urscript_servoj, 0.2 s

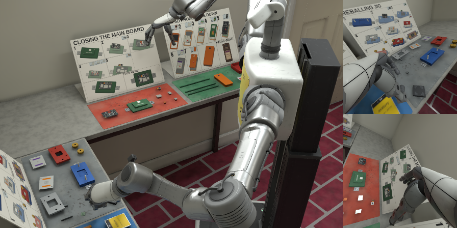R joints 9 135 -30 134 76 -19 56, 482 -474 241, 0 0 -100, 100 0 0, 104, tips 9 -10 133, 25 112 135, 7 113 135, -11 113 131. L joints 36 87 -65 123 30 -36 99, 581 359 49, 9 -36 -93, -97 -23 0, 21, tips 15 -25 122, 17 -77 123, 7 -47 81, -11 -43 71. Torso joints 669. Base. Camera 278 1295 1096, 7 -81 -58, -100 -9 1
servoj([0.1612, 2.3532, -0.5287, 2.3438, 1.3264, -0.3324, 0.9852]) # right
rq_move(0) # right
set_thumb([0.009, -0.010, 0.133]) # right
set_index([0.025, 0.112, 0.135]) # right
set_middle([0.007, 0.113, 0.135]) # right
set_ring([-0.011, 0.113, 0.131]) # right
servoj([0.6326, 1.5122, -1.1350, 2.1509, 0.5208, -0.6342, 1.7202]) # left
rq_move(203) # left
set_thumb([0.015, -0.025, 0.122]) # left
set_index([0.017, -0.077, 0.123]) # left
set_middle([0.007, -0.047, 0.081]) # left
set_ring([-0.011, -0.043, 0.071]) # left
set_torso([0.669])
set_base([0.000, 0.000, 0.0000])

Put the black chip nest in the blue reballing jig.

servoj([0.1616, 2.3533, -0.5296, 2.3438, 1.3261, -0.3319, 0.9851]) # right
servoj([0.6535, 1.5263, -1.1400, 2.1627, 0.5539, -0.6284, 1.6935]) # left
set_index([0.017, -0.076, 0.124]) # left
set_middle([0.007, -0.046, 0.080]) # left
set_base([0.000, 0.000, 0.0001])
